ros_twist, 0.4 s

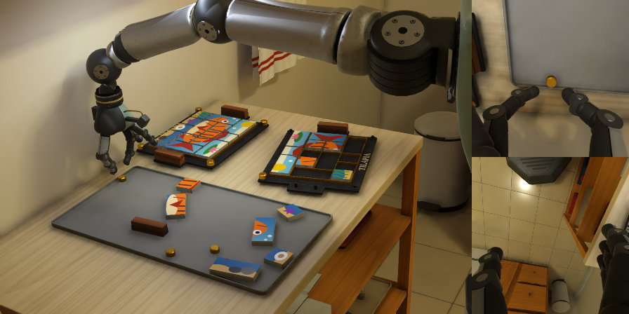R 404 72 1057, 0 0 -100, 0 100 0, 126, tips 0 -75 145, 23 74 147, 0 74 147, -23 74 147. L 281 866 901, 0 -1 -100, -96 29 -1, 29, tips 0 24 145, 23 -102 129, 0 -23 146, -23 -103 129. Base. Camera -1057 202 1632, 86 25 -45, 25 -97 -6

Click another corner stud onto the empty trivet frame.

right_twist: {linear: {x: 0.000, y: 0.000, z: 0.000}, angular: {x: 0.00, y: 0.00, z: 0.00}}
right_gripper: {position: 0.126}
right_thumb: {thumb_x: 0.000, thumb_y: 0.000, thumb_z: 0.000}
right_index: {index_x: 0.000, index_y: 0.000, index_z: 0.000}
right_middle: {middle_x: 0.000, middle_y: 0.000, middle_z: 0.000}
right_ring: {ring_x: 0.000, ring_y: 0.000, ring_z: 0.000}
left_twist: {linear: {x: -0.005, y: -0.003, z: -0.069}, angular: {x: 0.00, y: 0.00, z: 0.00}}
left_gripper: {position: 0.030}
left_thumb: {thumb_x: 0.000, thumb_y: 0.000, thumb_z: 0.000}
left_index: {index_x: 0.000, index_y: 0.000, index_z: 0.000}
left_middle: {middle_x: 0.000, middle_y: 0.000, middle_z: 0.000}
left_ring: {ring_x: 0.000, ring_y: 0.000, ring_z: 0.000}
cmd_vel: {linear: {x: 0.000, y: 0.000}, angular: {z: 0.000}}
